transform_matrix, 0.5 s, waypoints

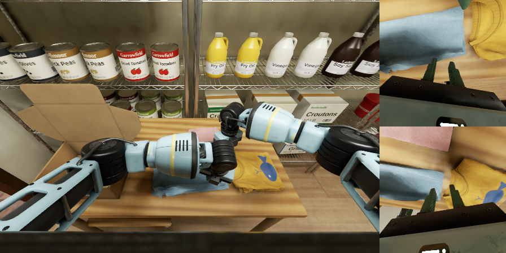R 498 -159 893, -14 -1 -99, 42 -91 -5, 33. L 378 -93 887, 16 0 -99, -33 -94 -5, 30. Base. Head 0 44. Camera 106 0 1439, 72 0 -69, 0 -100 0
right matrix: 0.898 0.416 -0.140 0.498 0.419 -0.908 -0.012 -0.159 -0.133 -0.048 -0.990 0.893; gripper: 0.033
left matrix: 0.930 -0.332 0.157 0.378 -0.337 -0.942 0.001 -0.093 0.147 -0.054 -0.988 0.887; gripper: 0.030
base: 0.000 0.000 0.000
head: 0.001 0.768

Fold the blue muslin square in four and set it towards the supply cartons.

right matrix: 0.969 0.108 -0.223 0.503 0.108 -0.994 -0.009 -0.149 -0.223 -0.015 -0.975 0.868
left matrix: 0.984 -0.023 0.175 0.393 -0.024 -1.000 0.005 -0.147 0.175 -0.009 -0.985 0.866; gripper: 0.026
head: 0.001 0.767
